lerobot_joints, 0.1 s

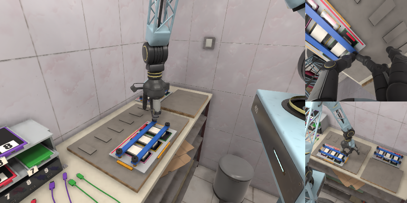R joints 4 34 -19 128 29 22 10, 529 -168 78, 0 0 -100, 55 -84 0, 0, tips 0 -13 176, 30 95 176, 0 9 178, -30 95 176. Torso joints 481. Camera 309 418 447, 33 -84 -43, -93 -37 1
{"j1.pos": 3.5, "j2.pos": 34.4, "j3.pos": -18.8, "j4.pos": 128.0, "j5.pos": 29.3, "j6.pos": 21.8, "j7.pos": 9.9, "grip.pos": 0, "thumb_x.pos": 0.0, "thumb_y.pos": -12.9, "thumb_z.pos": 175.7, "index_x.pos": 30.3, "index_y.pos": 94.6, "index_z.pos": 176.0, "middle_x.pos": 0.0, "middle_y.pos": 8.9, "middle_z.pos": 177.9, "ring_x.pos": -30.3, "ring_y.pos": 95.3, "ring_z.pos": 176.1, "t1.pos": 480.8}

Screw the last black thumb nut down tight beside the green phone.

{"j1.pos": -2.1, "j2.pos": 35.8, "j3.pos": -25.4, "j4.pos": 128.2, "j5.pos": 38.7, "j6.pos": 23.7, "j7.pos": 30.3, "grip.pos": 0, "thumb_x.pos": 0.0, "thumb_y.pos": -4.0, "thumb_z.pos": 172.0, "index_x.pos": 30.3, "index_y.pos": 94.8, "index_z.pos": 175.7, "middle_x.pos": 0.0, "middle_y.pos": -5.5, "middle_z.pos": 171.5, "ring_x.pos": -30.3, "ring_y.pos": 95.1, "ring_z.pos": 176.3, "t1.pos": 480.7}
